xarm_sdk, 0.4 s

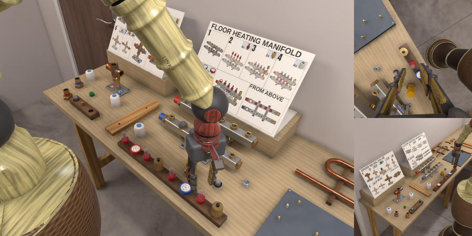R 254 -446 127, 0 0 -100, -64 77 0, 42. Base. Camera -201 -558 760, 70 29 -65, 38 -92 0
arm.set_servo_cartesian([254.3, -446.5, 127.2, -180.0, 0.2, -139.9])
arm.set_gripper_position(271)
base.move(0.0, 0.0, 0.0)

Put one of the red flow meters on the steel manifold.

arm.set_servo_cartesian([255.0, -446.7, 114.5, -180.0, 0.2, -139.9])
base.move(0.0, 0.1, 0.0)
